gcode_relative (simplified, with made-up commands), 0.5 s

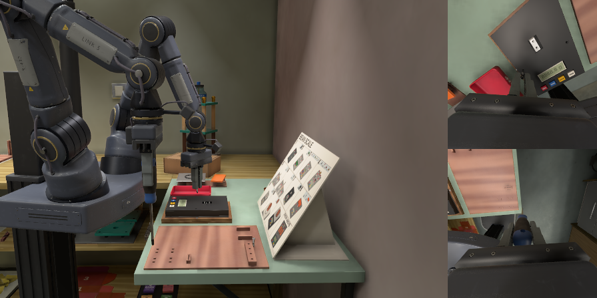R 330 -296 227, 0 0 -100, 20 -98 0, 33. L 325 151 78, 1 0 -100, -47 -88 0, 8. Base. Camera 617 -1023 443, -16 97 -19, 99 17 1

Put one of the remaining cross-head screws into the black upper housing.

T1 G91 G1 X0.2 Y-0.3 Z-0.2 A0.0 B0.0 C0.0 S0.0
T2 G91 G1 X0.6 Y-0.2 Z-4.2 A0.0 B0.0 C0.2 S0.3
